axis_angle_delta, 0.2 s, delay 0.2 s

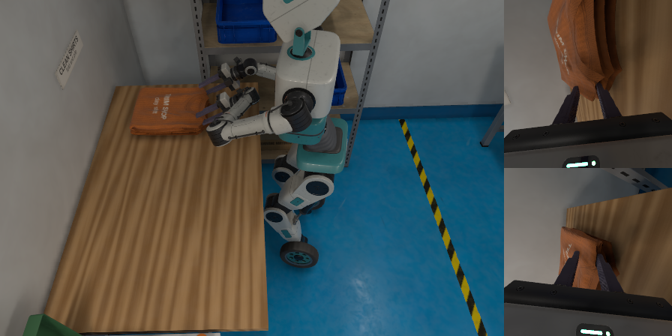R 541 -205 836, 86 20 -47, -46 -10 -88, 40. L 493 -2 835, 86 20 -47, -46 -10 -88, 40. Base. Camera -32 1256 2071, 15 -63 -76, -98 -21 -2

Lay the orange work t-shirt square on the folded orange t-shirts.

right position: -2.3 -0.5 0.6; rotation: -0.34 0.94 0.02 0.9
left position: -2.3 -0.2 0.6; rotation: -0.32 0.95 -0.01 0.8
